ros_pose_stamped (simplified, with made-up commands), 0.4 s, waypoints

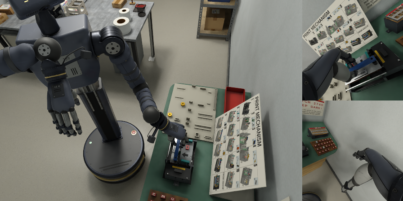R 434 73 476, 0 0 -100, 100 0 0, 96, tips 15 -12 123, 21 106 124, 4 106 125, -13 107 122, -28 104 102. L 449 422 119, 8 6 -100, -42 -90 -9, 11, tips 15 -33 124, 24 -58 125, 6 -59 125, -10 -43 56, -22 -42 51. Base. Camera 861 270 1020, -61 7 -79, 22 97 -8
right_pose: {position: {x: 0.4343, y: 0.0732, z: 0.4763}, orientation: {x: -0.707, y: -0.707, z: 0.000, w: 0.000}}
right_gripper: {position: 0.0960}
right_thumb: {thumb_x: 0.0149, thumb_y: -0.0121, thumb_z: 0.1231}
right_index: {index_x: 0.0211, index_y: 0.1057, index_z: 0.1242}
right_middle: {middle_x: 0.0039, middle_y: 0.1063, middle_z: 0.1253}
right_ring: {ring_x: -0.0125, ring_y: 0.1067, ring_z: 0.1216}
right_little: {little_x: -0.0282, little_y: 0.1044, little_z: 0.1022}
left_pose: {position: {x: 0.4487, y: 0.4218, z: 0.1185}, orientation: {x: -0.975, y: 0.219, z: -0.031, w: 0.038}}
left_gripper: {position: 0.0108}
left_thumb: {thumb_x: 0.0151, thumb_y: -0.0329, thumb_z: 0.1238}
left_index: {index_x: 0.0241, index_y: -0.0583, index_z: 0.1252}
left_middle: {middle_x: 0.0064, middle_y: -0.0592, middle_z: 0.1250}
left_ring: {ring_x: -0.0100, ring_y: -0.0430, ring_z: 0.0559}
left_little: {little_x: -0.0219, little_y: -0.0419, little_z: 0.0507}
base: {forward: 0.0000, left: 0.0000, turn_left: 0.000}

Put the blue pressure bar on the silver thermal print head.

right_pose: {position: {x: 0.4345, y: 0.0733, z: 0.4762}, orientation: {x: -0.707, y: -0.707, z: 0.000, w: 0.000}}
right_thumb: {thumb_x: 0.0149, thumb_y: -0.0120, thumb_z: 0.1231}
left_pose: {position: {x: 0.4492, y: 0.4223, z: 0.1044}, orientation: {x: -0.975, y: 0.219, z: -0.031, w: 0.038}}
left_gripper: {position: 0.0000}
left_thumb: {thumb_x: 0.0171, thumb_y: -0.0506, thumb_z: 0.1175}
left_index: {index_x: 0.0220, index_y: -0.0476, index_z: 0.1213}
left_middle: {middle_x: 0.0060, middle_y: -0.0505, middle_z: 0.1209}
left_ring: {ring_x: -0.0102, ring_y: -0.0433, ring_z: 0.0558}
left_little: {little_x: -0.0215, little_y: -0.0419, little_z: 0.0507}
